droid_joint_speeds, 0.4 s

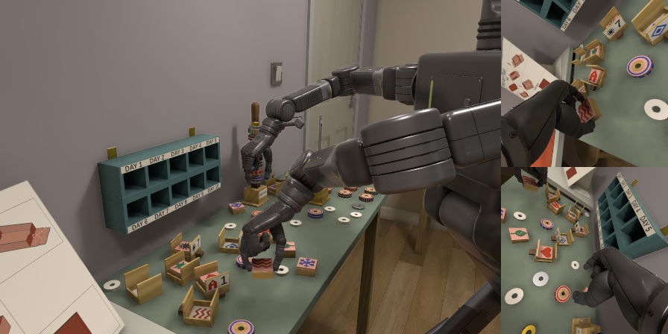R joints 86 84 -100 112 84 -39 -2, 421 -361 143, 0 0 -100, 87 50 0, 35, tips 15 13 124, 15 81 126, 6 43 74, -10 40 66, -22 39 59. L joints 85 13 -111 98 40 -82 84, 478 24 81, 4 30 -95, -99 15 1, 24, tips 15 -20 124, 16 -74 125, 6 -45 63, -10 -42 56, -22 -42 51. Torso joints 307. Base. Camera 599 687 499, -14 -95 -29, -99 15 -1

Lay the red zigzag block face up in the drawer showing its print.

[-0.01, 0.00, 0.00, 0.00, 0.00, 0.01, 0.00, 0.63, 0.000, 0.000, 0.000, 0.000, 0.000, 0.000, 0.000, 0.000, 0.000, 0.000, 0.000, 0.000, 0.000, 0.000, 0.000, 0.11, 0.22, -0.13, 0.04, -0.12, 0.66, -0.55, 0.91, 0.000, 0.000, 0.000, 0.000, 0.000, 0.000, 0.000, 0.000, 0.000, 0.000, 0.000, 0.000, 0.000, 0.000, 0.000, 0.002, 0.000, 0.000, 0.000]
